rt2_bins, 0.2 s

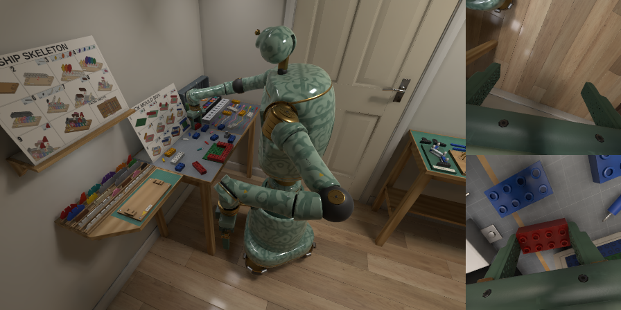R 590 -325 21, 0 0 -100, 38 93 0, 63. L 215 470 84, 0 0 -100, 0 100 0, 110. Base. Camera 121 941 792, 14 -78 -61, -98 -18 0

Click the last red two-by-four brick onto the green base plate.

0 126 132 142 128 128 128 133 128 128 128 128 128 128 0 128 128 128
